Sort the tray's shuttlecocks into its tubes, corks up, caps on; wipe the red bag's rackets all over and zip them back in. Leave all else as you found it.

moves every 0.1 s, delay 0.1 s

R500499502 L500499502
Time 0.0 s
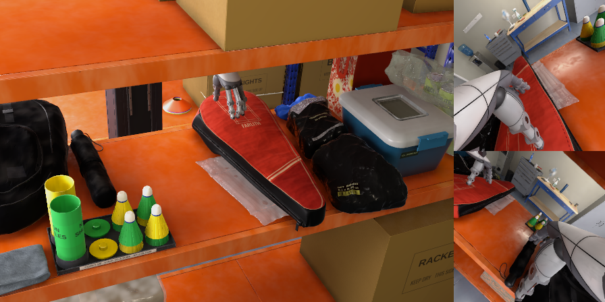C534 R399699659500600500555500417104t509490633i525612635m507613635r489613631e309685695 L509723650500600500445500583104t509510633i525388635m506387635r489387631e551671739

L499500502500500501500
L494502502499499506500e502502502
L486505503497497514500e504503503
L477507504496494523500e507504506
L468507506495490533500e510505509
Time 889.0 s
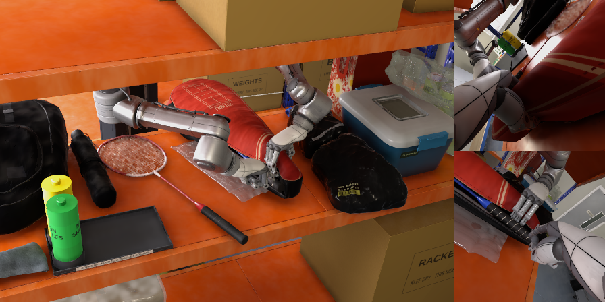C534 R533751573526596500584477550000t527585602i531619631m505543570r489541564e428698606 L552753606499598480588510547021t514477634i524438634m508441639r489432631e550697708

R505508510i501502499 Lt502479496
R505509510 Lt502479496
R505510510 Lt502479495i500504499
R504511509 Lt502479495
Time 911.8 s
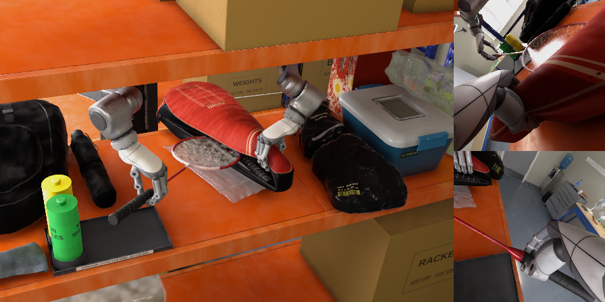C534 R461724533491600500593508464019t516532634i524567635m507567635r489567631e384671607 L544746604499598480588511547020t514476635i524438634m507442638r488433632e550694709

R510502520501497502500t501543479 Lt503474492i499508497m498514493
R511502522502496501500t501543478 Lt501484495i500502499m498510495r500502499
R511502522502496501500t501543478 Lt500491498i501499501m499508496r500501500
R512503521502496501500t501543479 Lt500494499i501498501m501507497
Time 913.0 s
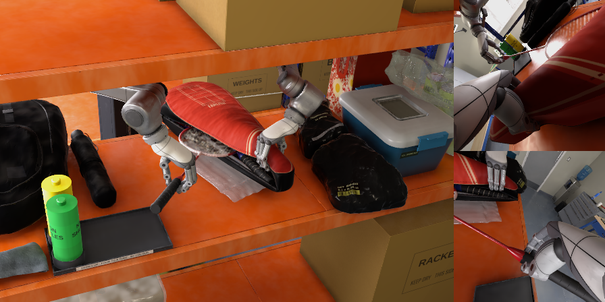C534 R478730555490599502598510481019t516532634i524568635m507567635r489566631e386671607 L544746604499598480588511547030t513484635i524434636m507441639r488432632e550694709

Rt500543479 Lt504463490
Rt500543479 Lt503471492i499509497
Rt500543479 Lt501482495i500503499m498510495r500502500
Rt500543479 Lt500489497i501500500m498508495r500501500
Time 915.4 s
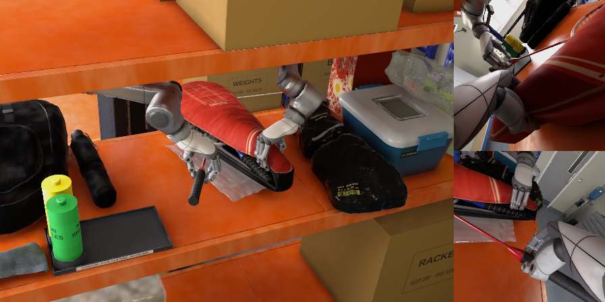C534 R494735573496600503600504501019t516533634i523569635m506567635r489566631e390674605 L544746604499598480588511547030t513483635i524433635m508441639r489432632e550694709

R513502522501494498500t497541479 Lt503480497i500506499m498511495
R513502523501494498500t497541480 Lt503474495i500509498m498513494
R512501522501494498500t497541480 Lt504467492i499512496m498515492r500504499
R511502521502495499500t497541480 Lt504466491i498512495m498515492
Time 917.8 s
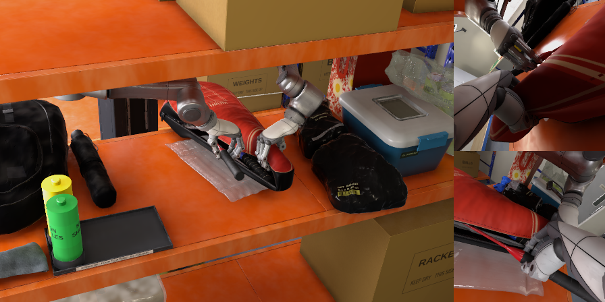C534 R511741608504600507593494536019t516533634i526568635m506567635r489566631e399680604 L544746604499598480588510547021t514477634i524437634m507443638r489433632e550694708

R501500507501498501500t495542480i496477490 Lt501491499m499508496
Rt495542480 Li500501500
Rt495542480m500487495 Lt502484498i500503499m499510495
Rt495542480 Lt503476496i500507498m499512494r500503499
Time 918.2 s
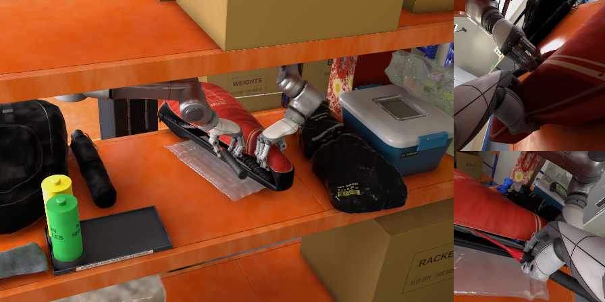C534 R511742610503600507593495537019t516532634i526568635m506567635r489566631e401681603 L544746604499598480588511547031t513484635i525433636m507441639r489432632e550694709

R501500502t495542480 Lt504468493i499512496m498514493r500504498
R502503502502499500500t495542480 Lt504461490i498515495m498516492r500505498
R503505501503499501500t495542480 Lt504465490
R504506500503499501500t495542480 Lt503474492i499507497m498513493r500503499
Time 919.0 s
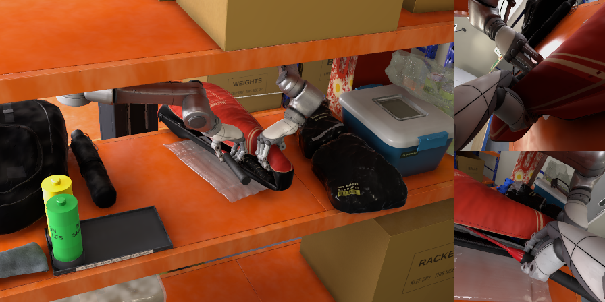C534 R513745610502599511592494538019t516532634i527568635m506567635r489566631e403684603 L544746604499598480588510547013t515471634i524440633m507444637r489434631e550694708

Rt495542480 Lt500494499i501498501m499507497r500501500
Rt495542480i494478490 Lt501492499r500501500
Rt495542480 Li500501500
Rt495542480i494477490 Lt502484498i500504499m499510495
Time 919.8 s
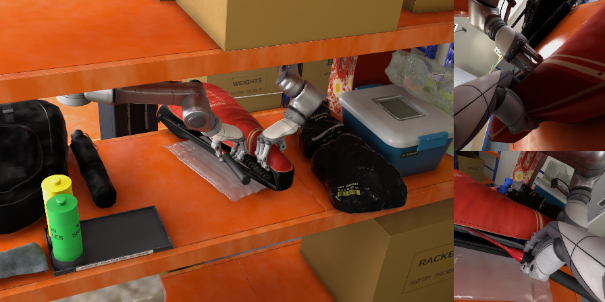C534 R513745610502599511592494538020t515532634i526568635m507567635r489567631e403684603 L544746604499598480588511547020t514477634i524438634m507443638r488433632e550694709

Lt503472492i499508497m499513493
Ri500501500m500501500r500501500 Lt501482494i500504498m499511494
Rt500500499m500501500r500502500 Lt500490497i500500501m500508495r500501500
Rt500497499i500504499m500504499r500504500 Lt500495498i500498501m500507496
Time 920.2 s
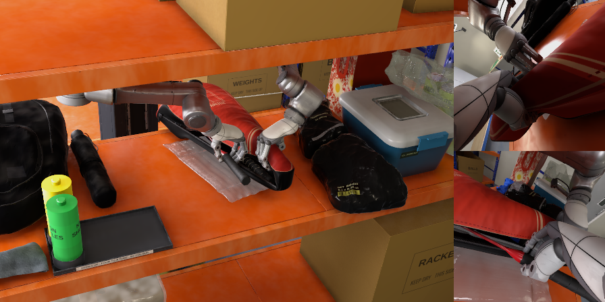C534 R513745610502599511592494538024t515529634i526570636m507569635r489568631e403684603 L544746604499598480588510547008t516468633i524442632m507446637r488435631e550694708

Rt499494500i500508500m500507500r500508500 Lt500495499i500497501m499507497r501500500
Rt499492500i499509500m500509500r500510500 Lt500494499i500499500m499507497r500501500
Rt499495500i499505500 Lt501492499i501500500r500501500
Rt500499500 Lt501490499m499508496
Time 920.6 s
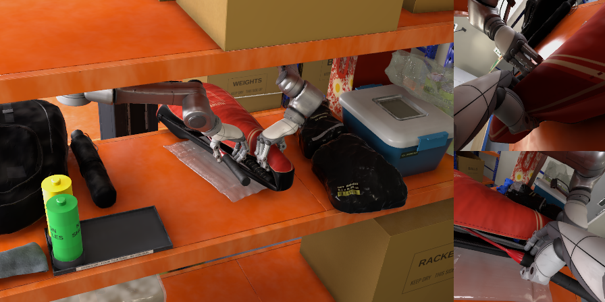C534 R513745610502599511592494538039t514523634i526578635m507577635r489577631e403684603 L544746604499598480588510547025t513480635i524435635m507442639r489433632e550694708

Lt502485498i500503499
Lt503477496i499507498m499511494r500503499
Lt504468493i498511496m499514493r500505498
Lt505459489i498516495m498516492r500506498
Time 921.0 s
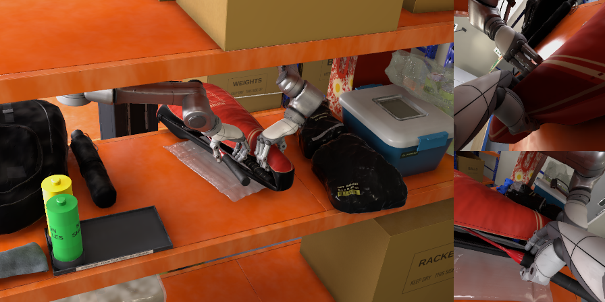C534 R513745610502599511592494538040t514523634i525578635m507579635r489579631e403684603 L544746604499598480588510547026t513481635i525435635m507442638r489432632e550694708

Lt504462489i498514495m498516492
Lt503471491i499509497m500513493
Lt501482494i500503498m502510494
R499494501 Lt500489497i501500500m501508496r500501500
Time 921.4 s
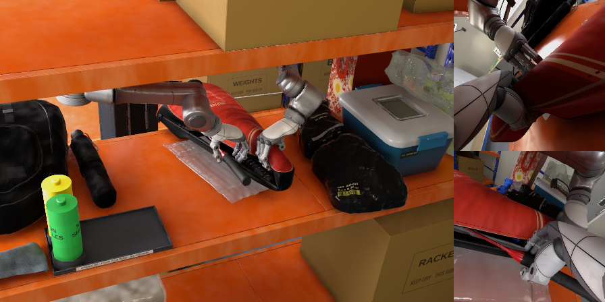C534 R513745610502599511592494538040t514523634i525578635m507579635r489579631e403684603 L544746604499598480588510547005t516466633i523443632m507447637r489436631e550694708

R497482499e500490501 Lt500494499i500498501m499506497
R492469494 Lt500496499i500497502r500501500
R483461486 Lt500495499i500498501m499506497r500501500
R477462482 L499498503t501492498i500499500
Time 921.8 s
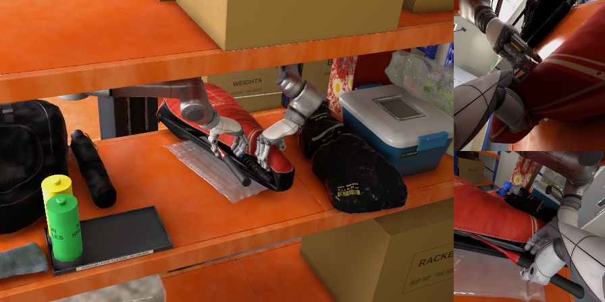C534 R510737608502599511592494538040t514523634i525578635m507579635r489579631e402680604 L544746604499598480588510547021t514477635i524436635m507444638r489434632e550695708

R478472483 L498504502t501490499
R485483488 L499509502e493502495
R493492494 L500511503t502482498i500505499m499509496
L501510503t503472495i500509497m499512494r500504498
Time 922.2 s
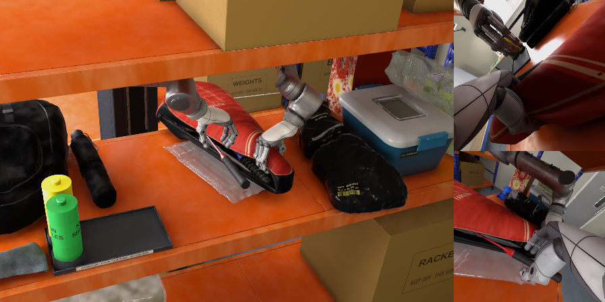C534 R502727601502599511592494538040t514523634i525578635m507579635r489579631e394675605 L543749604499598480588510547030t513485635i524434635m507442638r489433632e550695708

L500510503t504463492i499513496m499514493r500506498
L499507503t504463491i499513496m499515493
L498504503t503469492i499509497m498513493r500505498
Lt502477494i499504499
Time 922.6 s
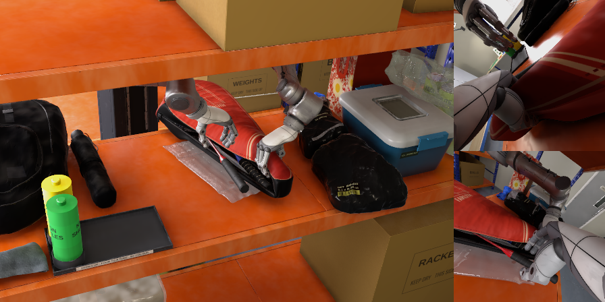C534 R502726601502599511592494538040t514523634i525578635m507579635r489579631e394675605 L544752604499598480588510547013t515473634i524442633m508445637r489435632e549697708

L499501502499500500500t501485496i499500500m498509495r500503499
Lt501489498i500498501m500507497r500501500
L499500502t501491498i501498501m501507497
R500499502 Lt501490499i501499501
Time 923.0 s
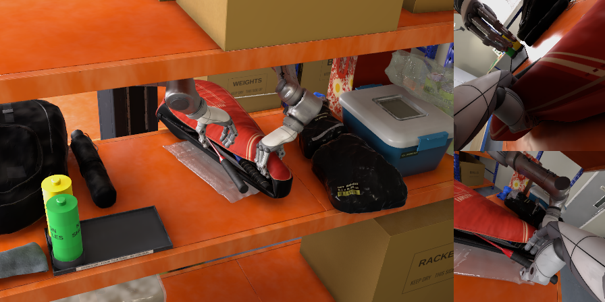C534 R502726601502599511592494538040t514523634i525578635m507579635r489579631e394675605 L544753604500598480588510547021t514478635i524438634m506443638r489434632e549697708

Lt501489498i501500500m500508496
Li500501500
Lt502481498i499504499m499510496
Lt503474496i499507497m499512494r500504498
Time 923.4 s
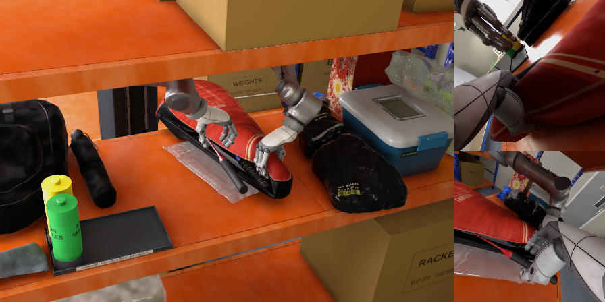C534 R502727601502599511592494538040t514523634i525578635m507579635r489579631e394675605 L544753604500598480588510547031t513485635i525434636m507441639r489432632e549697708

Lt504465493i499513496m498514493r500506498
Lt503472495i500505498m499507495r500500499
Lt498502501i501476503m500475501r499475501
Lt494533497i501447497m500438494r500455497
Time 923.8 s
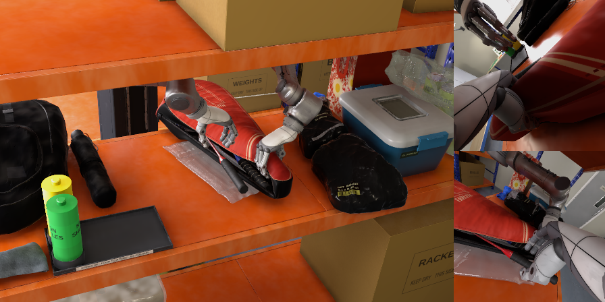C534 R502726601502599511592494538040t514523634i525578635m507579635r489579631e394675605 L544753604500598480588510547024t514479635i525437634m507440638r489431632e549697708

Lt494539493i499447493m499442490r500448490
Lt495534489i501457489m499459486r500461487
Li499470486m498478489r500478490
L499499503t499508496i499481488m499492495r500494497
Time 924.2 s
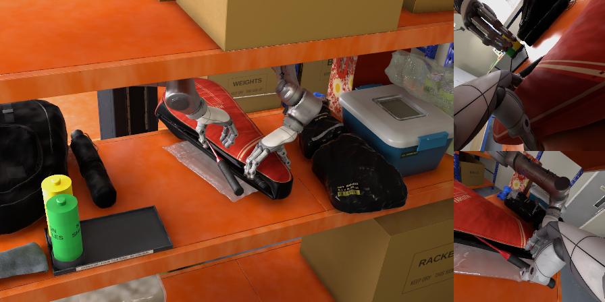C534 R502727601502599511592494538040t514523634i525578635m507579635r489579631e394675605 L544753604499598480588510547104t507521627i525375627m507377628r489373622e549697708

Lt500504499i499495497m500498500r500502501
L499499503500500500500i500507504
Li501510506
Lm500501500
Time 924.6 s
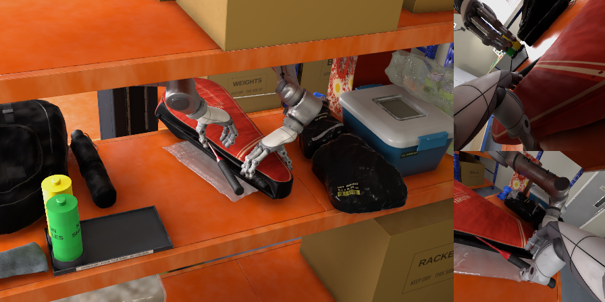C534 R502727601502599511592494538040t514523634i525578635m507579635r489579631e394675605 L544753604499598480588510547104t507525626i524368623m507372626r489372622e549698708

L499497502i500503502
L499496502
L499496503
L500496503
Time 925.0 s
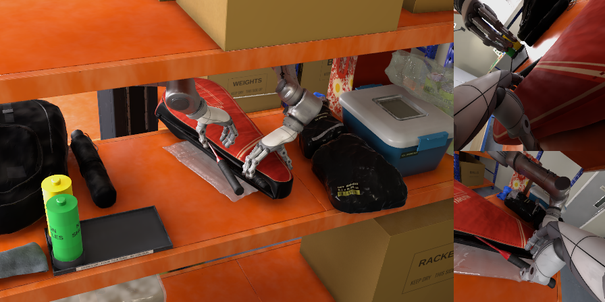C534 R502727601502599511592494538040t514523634i525578635m507579635r489579631e394675605 L544753604499598480588510547104t507525626i525373626m507373626r489372622e549697708

L500496503
L499496503
L499496503
L500497503
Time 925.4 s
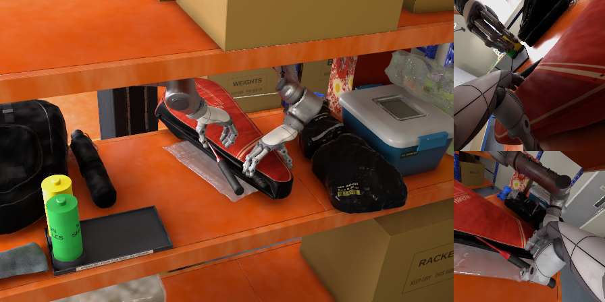C534 R502727601502599511592494538040t514523634i525578635m507579635r489579631e394675605 L544751604499598480588510547104t507525626i525373626m507373626r489372622e550697708

L500497503
hold
hold
L500498503
L500497503
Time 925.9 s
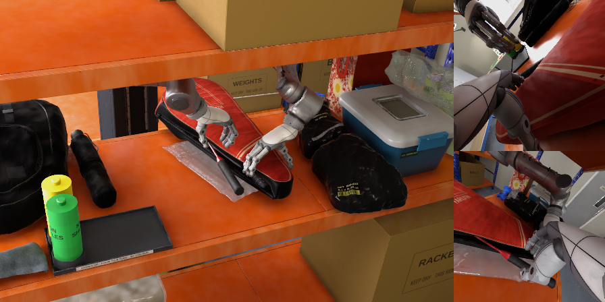C534 R502727601502599511592494538040t514523634i525578635m507579635r489579631e394675605 L544751604499598480588510547104t507525626i525373626m507373626r489372622e550696708

hold
L499498503
L500498504
hold
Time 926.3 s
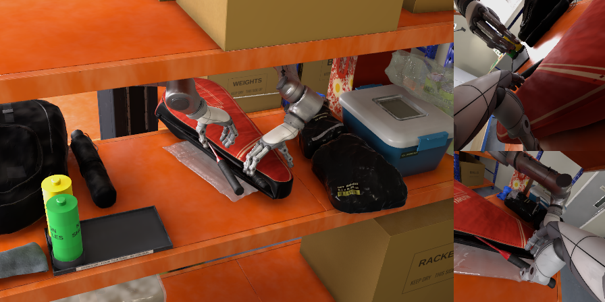C534 R502727601502599511592494538040t514523634i525578635m507579635r489579631e394675605 L544750604499598480588510547104t507525626i525373626m507373626r489372622e550696708

L500492503
L499483502
L499475502
L499472503
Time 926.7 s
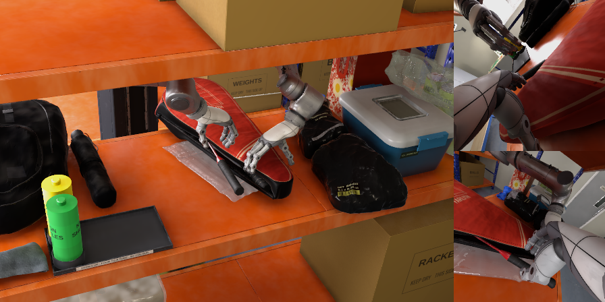C534 R502727601502599511592494538040t514523634i525578635m507579635r489579631e394675605 L544747604499598480588510547104t507525626i525373626m507373626r489372622e551695709

L499472503
L499475503
L499482503
hold
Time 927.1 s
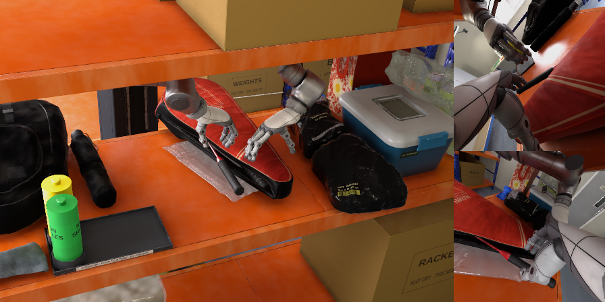C534 R502726601502599511592494538040t514523634i525578635m507579635r489579631e394675605 L544737604499598480588510547104t507525626i525373626m507373626r489372622e552689709

L500497502
hold
hold
Rt500503501i500505501m500501500 L499499503
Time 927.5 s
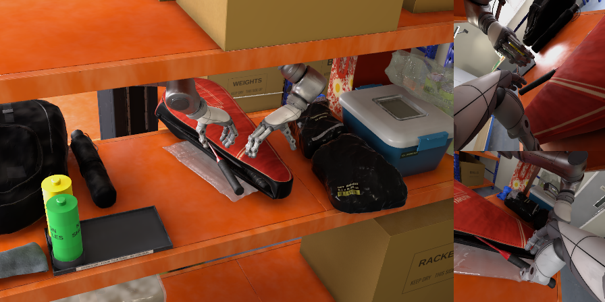C534 R502727601502599511592494538040t514523634i525578635m507579635r489579631e394675605 L544734604499598480588510547104t507525626i525373626m507373626r489372622e551688709

Rt503519500i501522500m500514503r499505501
Rt508546492i502550490m500542502r498527501
Rt513567476i503559478m499562491r496549494
Rt513562468i502547475m498564477r494562479
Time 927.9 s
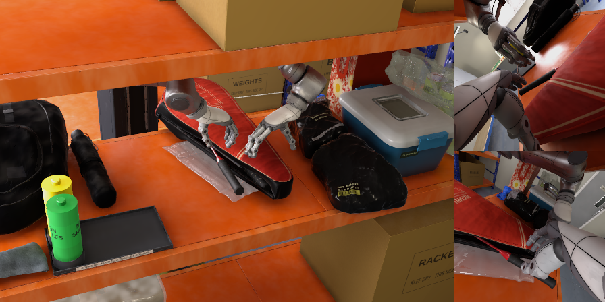C534 R502727601502599511592494538042t517542634i526603635m507596639r488588633e394675605 L544735604499598480588510547104t507525626i525373626m507373626r489372622e552688709

Rt509540471i501527479m498539480r494548475
Rt504516486m499516488
Ri500503497m500501498r497511490
Rt499497502i501494507m500473515r497498501 Li502499499
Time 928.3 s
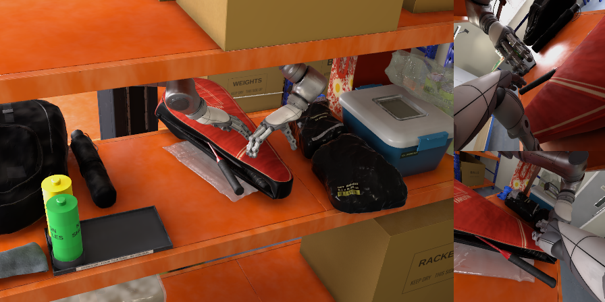C534 R502727601501599511592494538036t530603602i529652607m505658618r485647615e394675605 L545734604499598480587511547104t507525626i523374626m507373626r489372622e552688709

Rt499493501i502480517m500415512r501448517 Li503499499
Rt497485501i503474519m501391469r503401491
Rt497484502m501419440r505404450
Rt498490500i501490506m501470446r505448436 Li499500500
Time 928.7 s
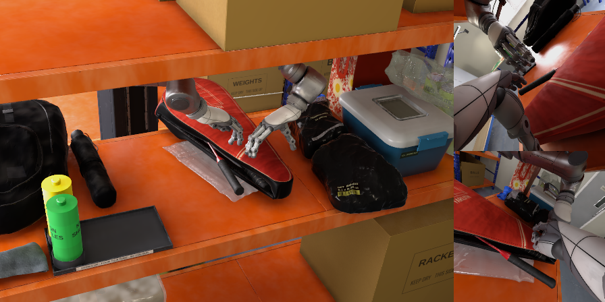C534 R502727601502599511592494538000t529597603i531635623m505572627r484591630e394675605 L544735604499598480588511547104t507525626i525373625m507373626r489372622e551688709

Rt499495500i500492504 Li499500500
Rt500498500i499493503r500500488
Rt500498500r500501494
R498501496499500499500t500498501i500498501e503502499 L501499503500496500500t500497500i500503502m500504502r500503503e500497500
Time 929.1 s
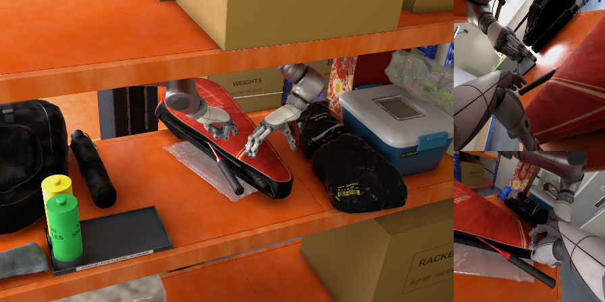C534 R502727601502599511592494538000t527587603i531621630m506543576r489540567e394675605 L544735604499598480588510547104t507525626i525373625m507373626r489372622e552688709

R495505486498501497500t500499500 L503499505501490501500t501494502i500506505m500507505r500507505
R492509474497502495500t500499500m500500497 L505500508502485502500t501491504i500509507m500510507r500510506
R489514464496503493500 L506501509502483503500t501490506i500511507m500511507r500511506
R487516458496503492500 L506500508501482503500t501492504i500508504m500511504r500511505
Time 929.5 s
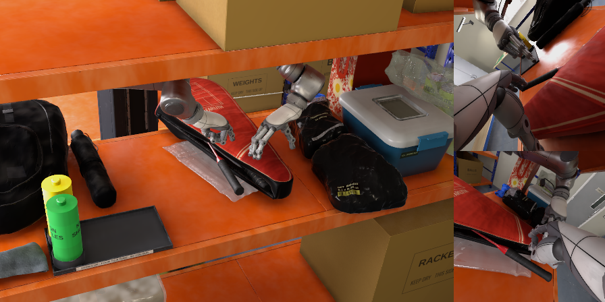C534 R500729595506599508592492537000t527586602i531619631m506543575r489540563e392676605 L546735606501598482581510558104t508520628i525378630m507379631r489379627e556688714

R487517456495503492500m500500497 L506500508502482503500t500497501i500508503m500505502r500504503
R487517457495503492500e496513500 L507500508502481503500t500498501i500506502m500503501r500504501e513492514
R489517460495503493500 L507500508502481503500t501496502m500501500
R492518470496502494500m501500497 L507500509502482502500
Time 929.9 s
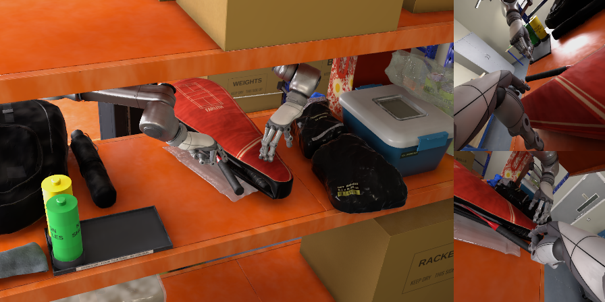C534 R495736576517598502593483534000t527585602i531619631m505543573r489540563e387682605 L549735608501599485562511578104t508513632i525391636m507389635r489387632e564686721

R497520485 L507500508502482502500t500495501m500501500
R501522496498501499500 L507500508502481503500t500487503i500504501m500504501
R503522502 L507500508502481503500t500499500i500498499m500501500
R504521505m500500497 L507500508502481503500m500499500
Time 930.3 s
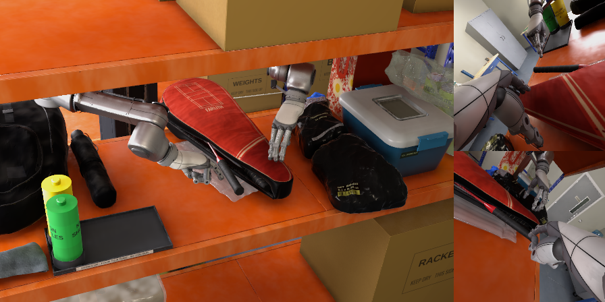C534 R493745567522597498592480533000t527585602i531619631m506543572r489540563e387687605 L552736611501599489538510592097t509506634i525394637m507391636r489390631e568681727

R504519506 L507500508502481502500
R503514504 L507501508502482502500
R501506503 L507501508502481503500t500501500e501496503
L507501508502481503500e500496501
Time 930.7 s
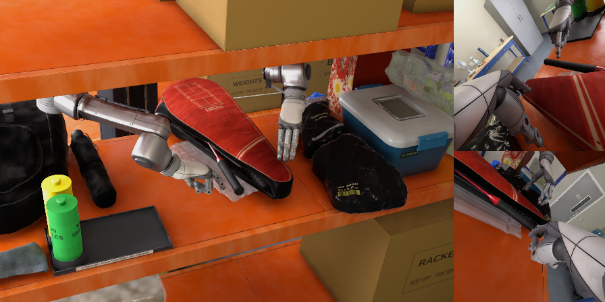C534 R494754568522597497592480533000t527585602i531619631m506543571r489540563e389692605 L555737613500600493511507599098t509507634i524395637m507390636r489390631e570678730

L507500508502481502500
L507500508502481502500
L507500507502482503500
L507504507502483503500
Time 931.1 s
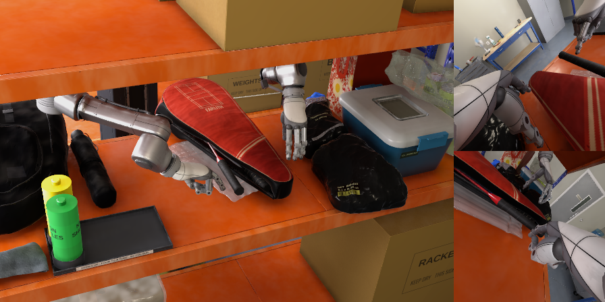C534 R494754568522597497592480533000t527585602i531619631m506543571r489540563e388692605 L559737616498600495483504598099t509508634i524395637m507390636r489390631e570676731

L507510507502483502500
L505517506502487501500
L502522504
L500525502500498500500e498514495
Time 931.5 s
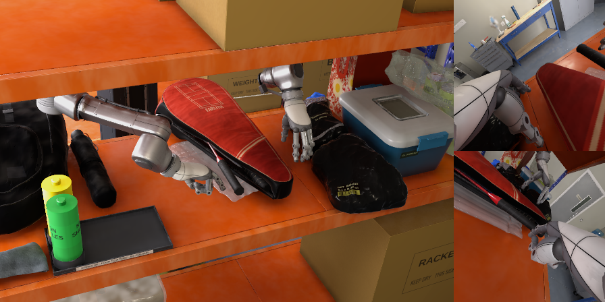C534 R495754568522597497592480533000t527585602i531619631m506543571r489540563e388692605 L561741618495600498460500592099t509508634i524395637m507390636r489390631e570678731

L500527502
L500526502
L500526502
L498523501
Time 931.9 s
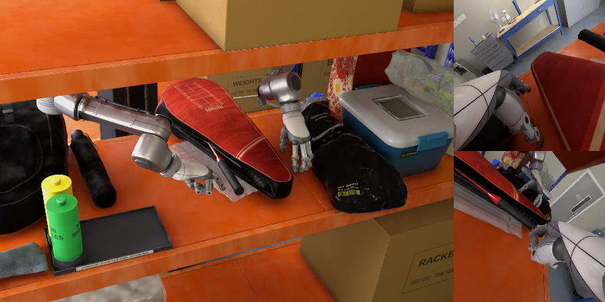C534 R495754568522597497592480533000t527585602i531619631m506543571r489540563e388692605 L562753618495600498459500591099t509508634i524395637m507390636r489390631e570685730

L495517498
L494509496
L493503495
L493500496
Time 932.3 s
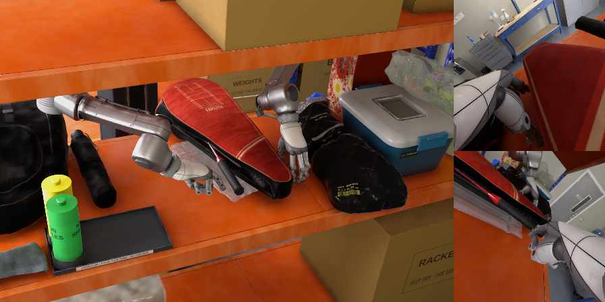C534 R495754568522597497592480533000t527585602i531619631m506543571r489540563e388692605 L560760617495600498459500591099t509508634i524395637m507390636r489390631e569691728

hold
hold
hold
hold
